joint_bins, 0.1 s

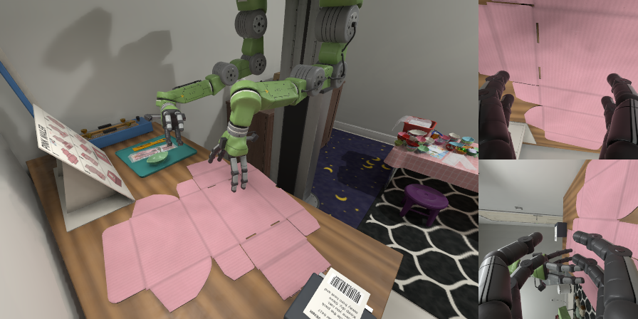R joints 8 -5 75 15 106 -86 103, 657 -41 965, 42 89 -18, 5 -22 -97, 40, tips 18 -28 147, 18 28 147, -18 28 147, -18 -28 147. L joints -1 -8 87 19 45 -107 -65, 595 138 870, 15 -19 -97, 20 97 -16, 126, tips 18 74 147, 18 -74 147, -18 -74 147, -18 74 147. Torso joints 690. Base. Camera 979 571 1287, -60 -59 -54, -69 72 -1

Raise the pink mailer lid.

129 133 126 125 129 115 130 81 128 128 128 128 128 128 128 128 128 128 128 128 128 131 129 124 124 116 131 255 128 128 128 128 128 128 128 128 128 128 128 128 128 128 128 128
